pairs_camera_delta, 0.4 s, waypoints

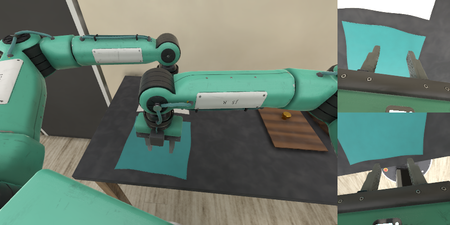R -24 103 451, -1 70 72, 99 10 -8, 52. L -3 -38 590, 0 69 72, 99 10 -10, 54. Base. Head 20 46. Camera 518, 0 -69 -72

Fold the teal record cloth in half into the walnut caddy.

R: position x=+1 y=+0 z=+0 rotation rx=+0.0 ry=-0.1 rz=+0.1 | L: position x=+1 y=+0 z=+0 rotation rx=+0.0 ry=-0.1 rz=+0.1 | base forward=-10 left=+25 turn_left=+0.0
